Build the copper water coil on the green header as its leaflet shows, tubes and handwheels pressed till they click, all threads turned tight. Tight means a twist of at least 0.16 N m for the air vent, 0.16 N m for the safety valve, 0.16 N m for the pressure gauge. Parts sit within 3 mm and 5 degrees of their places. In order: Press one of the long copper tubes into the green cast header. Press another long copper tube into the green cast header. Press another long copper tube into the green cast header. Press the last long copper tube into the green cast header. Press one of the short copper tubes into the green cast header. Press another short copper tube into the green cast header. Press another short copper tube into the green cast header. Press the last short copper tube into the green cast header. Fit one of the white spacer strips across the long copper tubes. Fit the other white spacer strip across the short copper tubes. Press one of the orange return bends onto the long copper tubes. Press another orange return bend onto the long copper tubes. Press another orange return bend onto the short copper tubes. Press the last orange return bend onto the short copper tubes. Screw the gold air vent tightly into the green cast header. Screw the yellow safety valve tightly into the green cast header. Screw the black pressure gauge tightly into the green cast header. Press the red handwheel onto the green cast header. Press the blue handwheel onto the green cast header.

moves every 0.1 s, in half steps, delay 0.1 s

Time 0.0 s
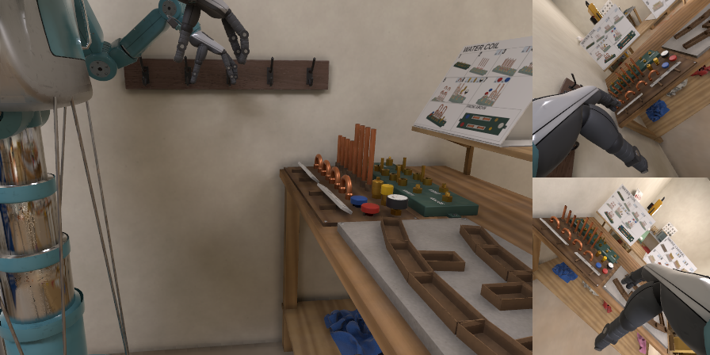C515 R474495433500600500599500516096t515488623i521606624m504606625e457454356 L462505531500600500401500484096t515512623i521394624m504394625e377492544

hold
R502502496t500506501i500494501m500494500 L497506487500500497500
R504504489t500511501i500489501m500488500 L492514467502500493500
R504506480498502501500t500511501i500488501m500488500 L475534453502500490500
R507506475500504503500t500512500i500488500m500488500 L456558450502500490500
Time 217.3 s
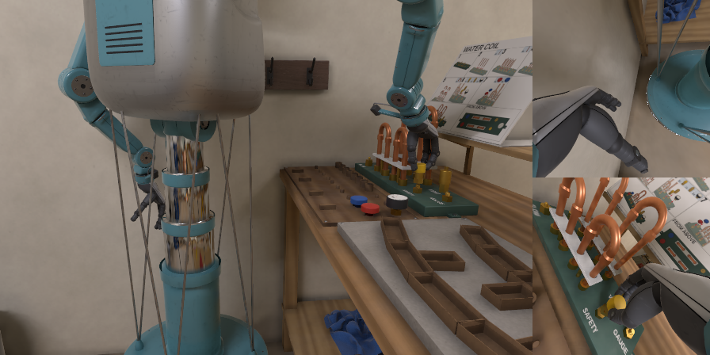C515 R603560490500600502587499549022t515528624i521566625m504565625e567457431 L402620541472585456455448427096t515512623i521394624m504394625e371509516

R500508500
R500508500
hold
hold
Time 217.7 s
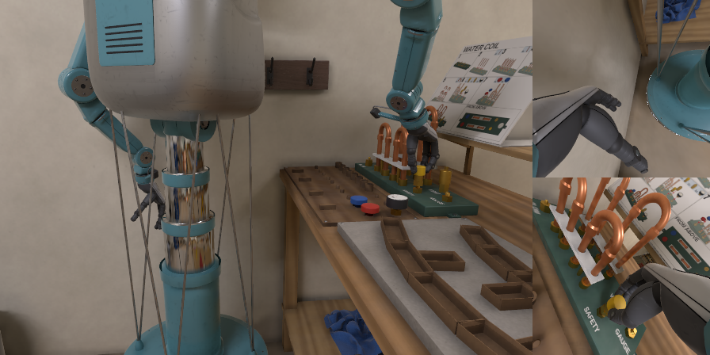C515 R603561490500600502587499549022t515528624i521566625m504565625e567459432 L402620541472585456455448427096t515512623i521394624m504394625e371509516

Rt500512497m500495499
hold
R500500500500504500500
R500500500500522500500t500509498i500493498m500496499
R500500500500544500500t500506499i500495499m500498499e499516508
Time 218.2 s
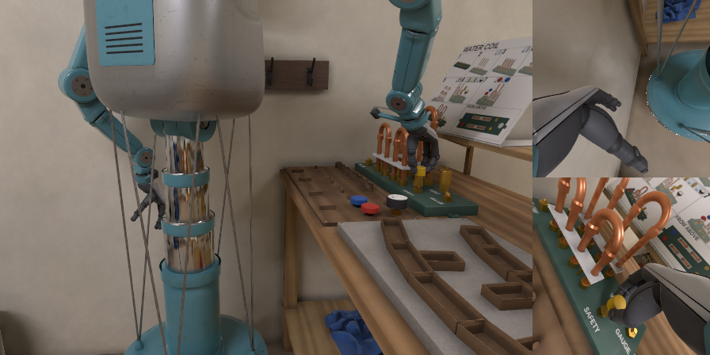C515 R603562490500600502588499547023t515528624i521566625m504565626e567459432 L402620541472585456455448427096t515512623i521394624m504394625e371509516

R500500500500556500500t500502500i500498500m500499500
R499502498502554499500t501500500i500501500m500501500
R496502493502534487500t501500500i500502500m500501500
R497502487500514476500t501499500i499502500m500502500
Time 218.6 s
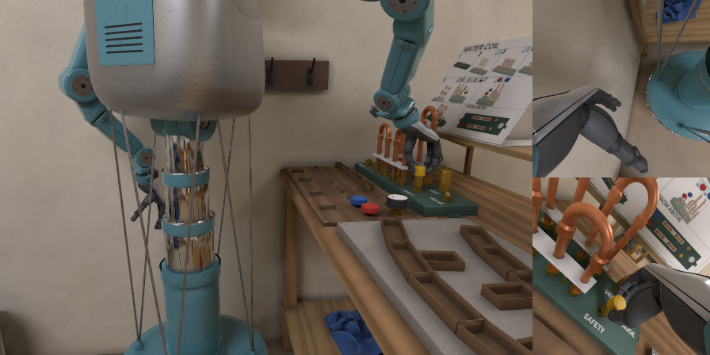C515 R603562490502600502599497513025t514526624i521567626m504566626e566464433 L402620541472585456455448428096t515512623i521394624m504394625e371509516

R497502484499502469500t500498500i499502500m500503500
R499502487502500469500t500497500
R511502488501500480500t500498500m500503500
R523500493
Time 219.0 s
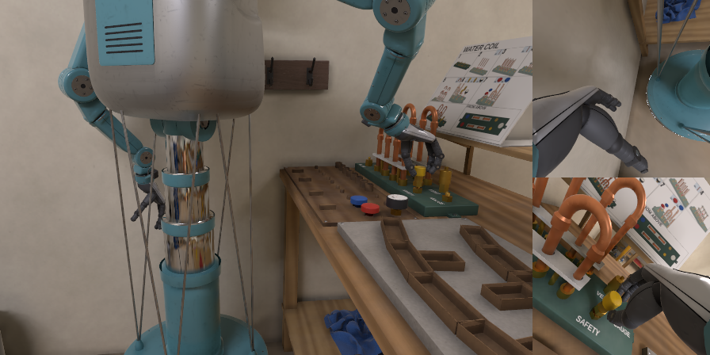C515 R604562487522597503597477510030t515524624i521570626m504569626e564469432 L402620541472585456455448427096t515512623i521394624m504394625e371509516

R516500512
R502500533
R497500545t503502500
R497500548t507504500
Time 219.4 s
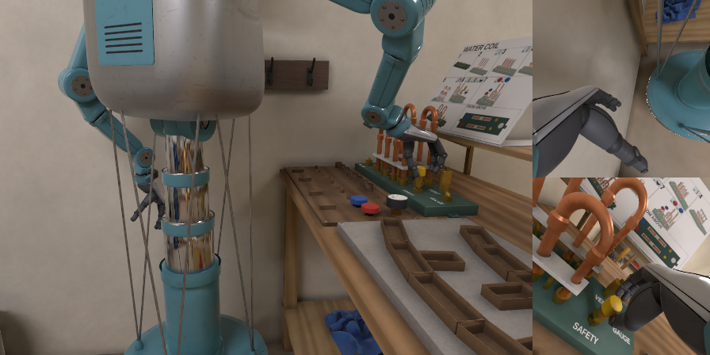C515 R606562489524597502597476510036t508519624i521570626m504570626e563471433 L402620540472585456455448427096t515512623i521394624m504394625e371509516

R480500531502500499500t509508500
R457500506t506508499
R463500479t501502500
R488500465t499499500
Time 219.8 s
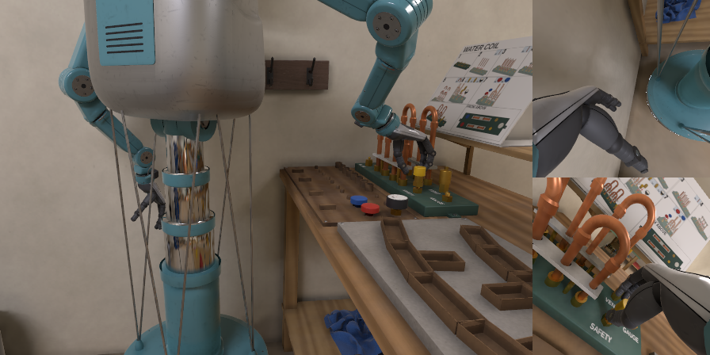C515 R601562494524597503596476510032t517525624i521570626m504574627e562475434 L402620541472585456455448427096t515512623i521394624m504394625e371509516

R500502455t498498500m500493498
R501502456i500499500m500492497
R520502469i500495499m500493497
R542502493t499500500i500492498m500499499
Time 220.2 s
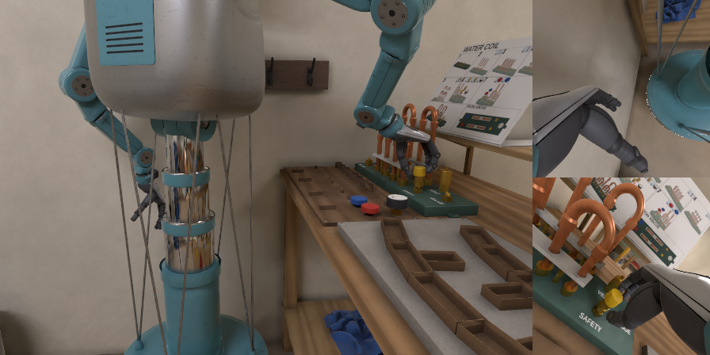C515 R602562486524597503596476510034t516523624i521575626m504570625e562470431 L402620541472585456455448427096t515512623i521394624m504394625e371509516

R536500519m500501501
R510500536i500499500m500502501e502518517
R499498544t502502500i500501501
R496500546t507504500
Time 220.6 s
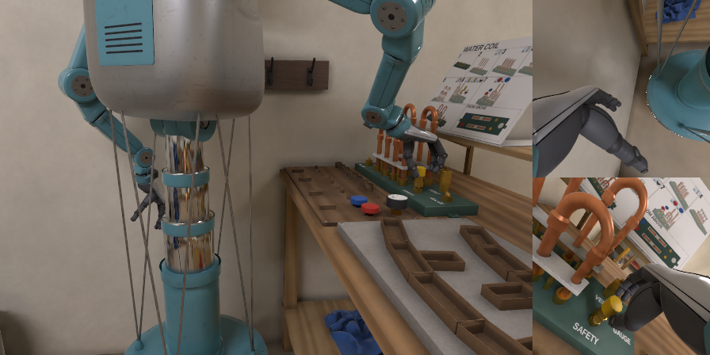C515 R606562489524597502597476510036t508519624i521569625m504570625e563471433 L402620540472585456455448427096t515512623i521394624m504394625e371509516

R480500531t509508500
R458500507t506508500
R464500481t501502500
R488500462t499499500
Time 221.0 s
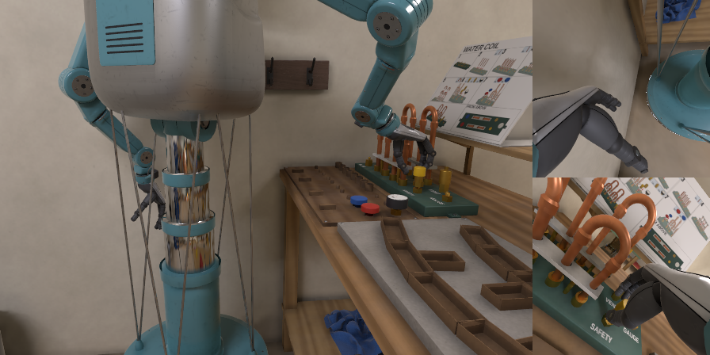C515 R601562494524597503596476510032t517525624i521570626m504574626e562475435 L402620541472585456455448427096t515512623i521394624m504394625e371509516

R499502453t498498500
R501502456m500492498
R522502470m500493498
R540502491i498492499m500498500
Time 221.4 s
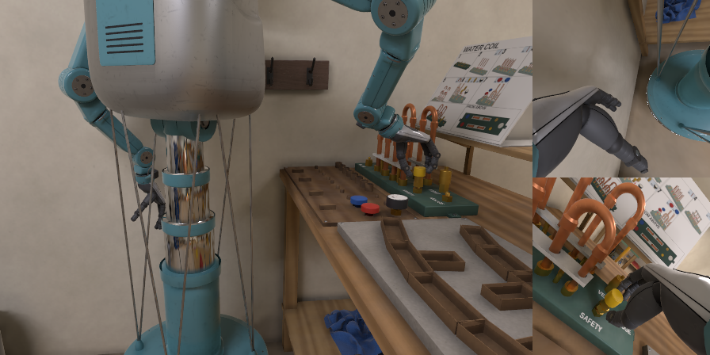C515 R602562486524597503596476510034t516523624i522575626m504570625e563470431 L402620541472585456455448428096t515512623i521394624m504394625e371509516

R534500518i499495499m500501500
R511500533i500499500
R500498545t502502500i500501500m500501500
R497500548
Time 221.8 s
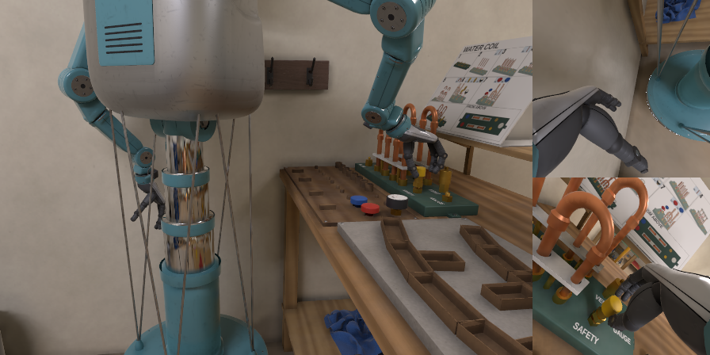C515 R606562489524597502597476510036t509518624i521569625m504570625e563471433 L402620540472585456455448427096t515512623i521394624m504394625e371509516

R478500530t508508500i500501500
R457500506t505508499
R463502479t501503500
R488500465t499500500
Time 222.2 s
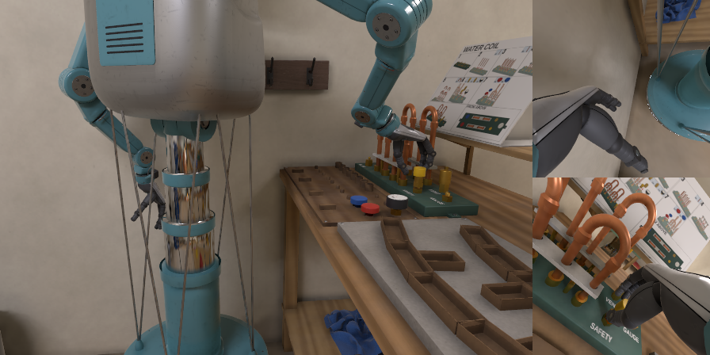C515 R601562494524597503596476510032t517525624i521570626m504574626e561475434 L402620541472585456455448427096t515512623i521394624m504394625e371509516

R499502453t498498500e509468486
R502502453m500491498
R522502470m500492498
R542502493i499492499m500498500
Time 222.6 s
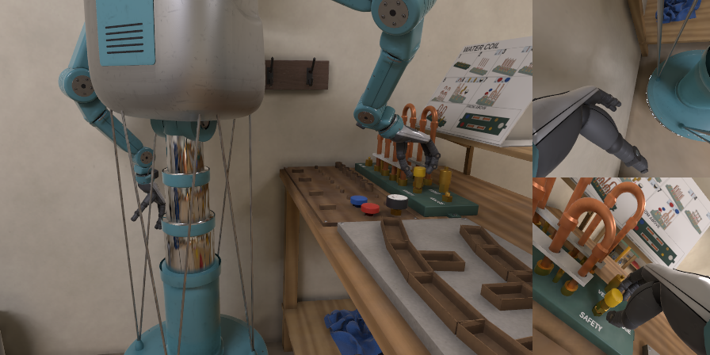C515 R602562486524597503596476510034t515523624i522575626m504570625e563470432 L402620541472585456455448427096t515512623i521394624m504394625e371509516

R536500519m500501500
R512500535i500499500
R499498544t502502500i500501500m500502500
R496500546t507504500
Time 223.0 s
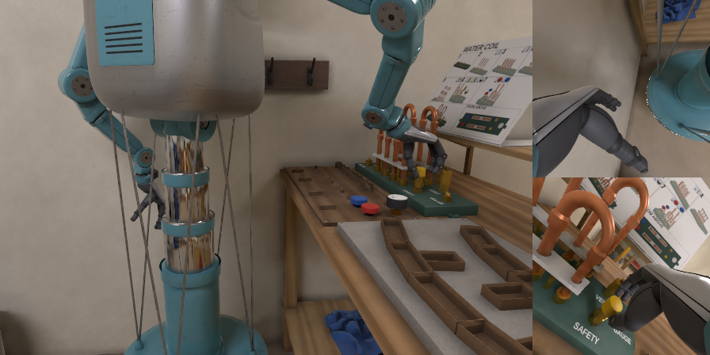C515 R606563489524597502597476510036t508518624i521569625m504570625e563471433 L402620540472585456455448427096t515512623i521394624m504394625e371509516

R478500530t509508500
R457500506t506508500
R464500481t501502500
R490500464t499499500m500499500
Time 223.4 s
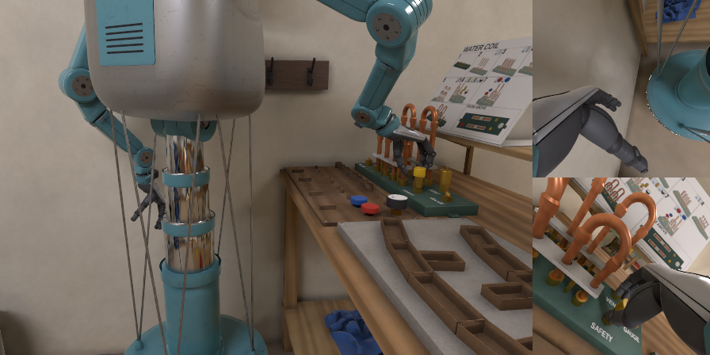C515 R601562494524597503596476510033t517525624i521570625m504575626e562475434 L402620541472585456455448427096t515512623i521394624m504394625e371509516

R499502453t498498500m499493499
R501502456m499491498
R522502470i499494499m500492498
R542502493i499492499m500498500
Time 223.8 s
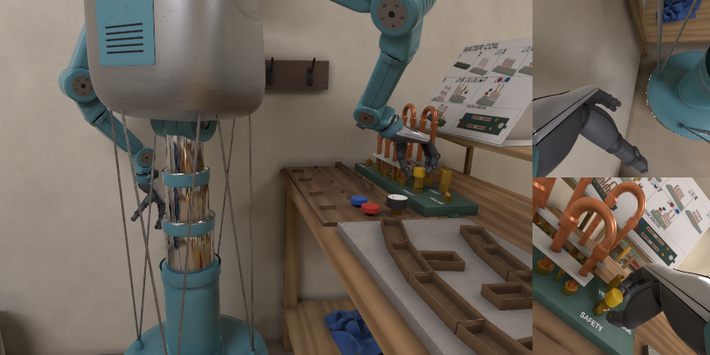C515 R601563486524597503596476510034t516523624i522576626m504570625e562471431 L402620541472585456455448427096t515512623i521394624m504394625e371509516

R534498518m500501500
R511500533i500499500m500502501
R501498544t502502500i500501500m500502500
R497500548t506504500
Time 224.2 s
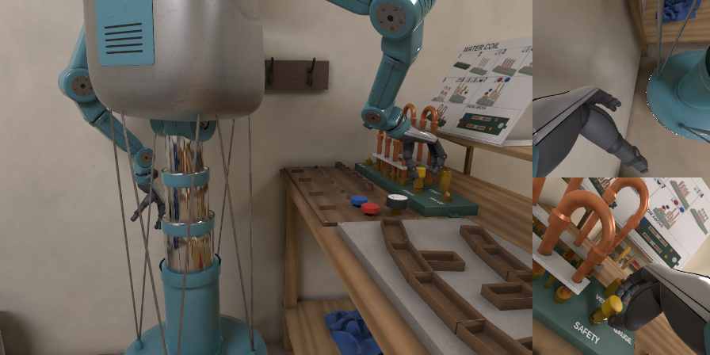C515 R606563489524597502597476510036t509519624i521569625m504569625e562472433 L402620540472585456455448427096t515512623i521394624m504394625e371509516

R480500531t508508500e498516513
R457500506t505508499
R463500479t501502500
R488500462t499499500
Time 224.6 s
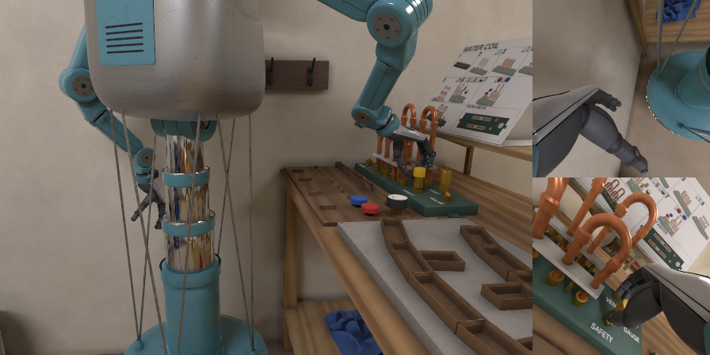C515 R601562494524597503596476510032t517525624i521570625m504574626e562475435 L402620541472585456455448427096t515512623i521394624m504394625e371509516

R499502453m500493498
R499502456m500491498
R509502474m500493498
R519502497t499500500i499491499m500498500
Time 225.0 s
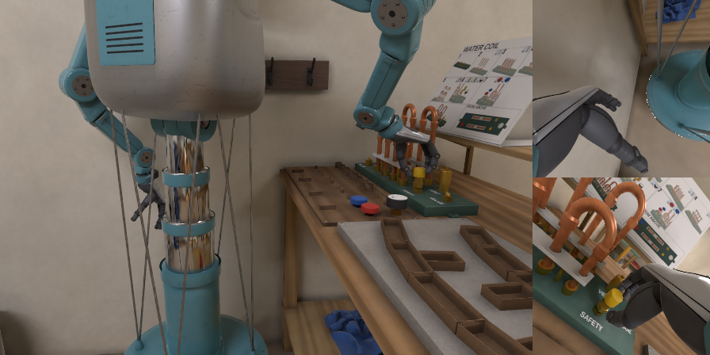C515 R601563487524597503596476510035t516523624i522577626m504570625e562471432 L402620541472585456455448427096t515512623i521394624m504394625e371509516

R517500507i499492499m500501501
Rm500502501
Ri500501500
hold
hold
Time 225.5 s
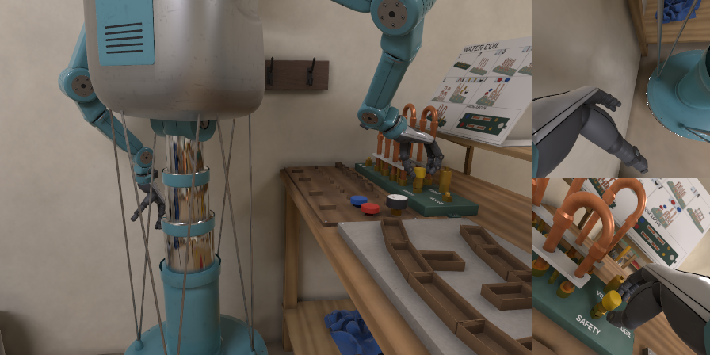C515 R603563487524597503597476510031t515523624i521569625m504570626e563471432 L402620541472585456455448427096t515512623i521394624m504394625e371509516

hold
R502502499
R514502495
R524502494
R518498511
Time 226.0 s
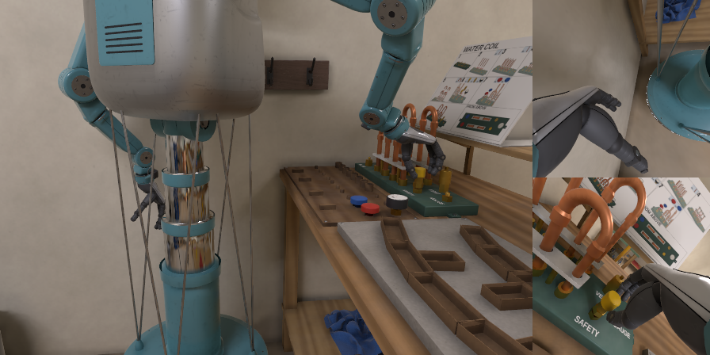C515 R605563486524597503597476510032t515523624i521570625m504570626e563471432 L402620541472585456455448427096t515512623i521394624m504394625e371509516

R504498531
R499500544
R494500548t507504500
R477500531t509508500
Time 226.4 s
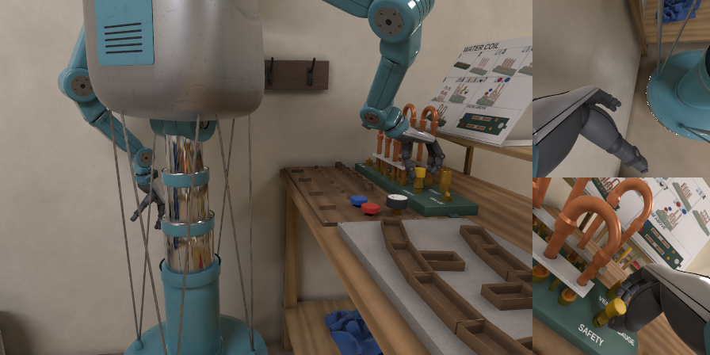C515 R606563492524597502597476510039t509516625i521570625m504570626e562473434 L402620540472585456455448427096t515512623i521394624m504394625e371509516

R458500507t507509499
R464502481t501503500
R488500465t499500500
R497502454t498498500m500494498
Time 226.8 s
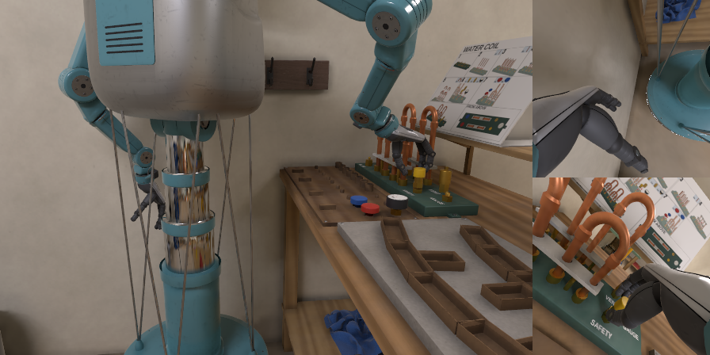C515 R601563493524597503596475510034t517525624i521570625m504577627e561475434 L402620541472585456455448427096t515512623i521394624m504394625e371509516

R500502455m500492498
R520502469t499499500i499495499m500493498
R542502493i499492499m500498499
R536500519m500501500
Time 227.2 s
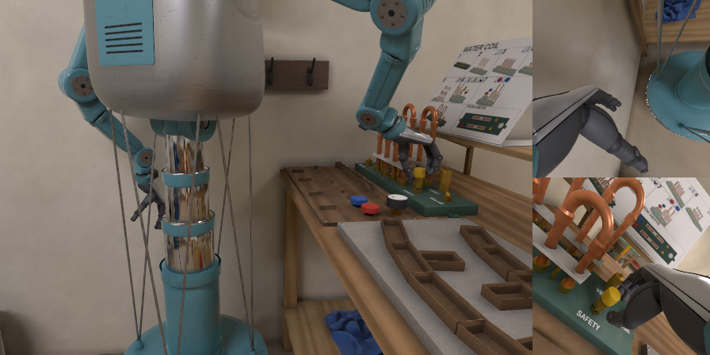C515 R603563486524597503597476510032t515523624i521572625m504569625e562470431 L402620541472585456455448427096t515512623i521394624m504394625e371509516

R512500535i500499500
R499500544t502502500i500501500
R496500546t507504500e500524521
R478500533t509507500
